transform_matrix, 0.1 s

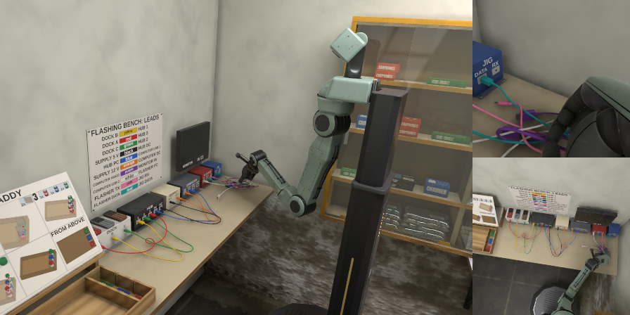R 599 -237 67, 43 9 -90, 21 -98 0, 0, tips 22 46 129, 25 62 131, 8 52 77, -13 50 69. Base. Camera -286 1391 817, 47 -83 -31, -85 -51 7
matrix: 0.880 0.213 0.426 0.599 0.193 -0.977 0.089 -0.237 0.435 0.004 -0.901 0.067; gripper: 0.000; thumb: 0.022 0.046 0.129; index: 0.025 0.062 0.131; middle: 0.008 0.052 0.077; ring: -0.013 0.050 0.069
base: 0.000 0.000 0.000

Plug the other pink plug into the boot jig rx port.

matrix: 0.856 0.312 0.413 0.598 0.279 -0.950 0.140 -0.242 0.436 -0.005 -0.900 0.112; thumb: 0.022 0.051 0.126; index: 0.026 0.056 0.128; middle: 0.008 0.054 0.076; ring: -0.014 0.051 0.068
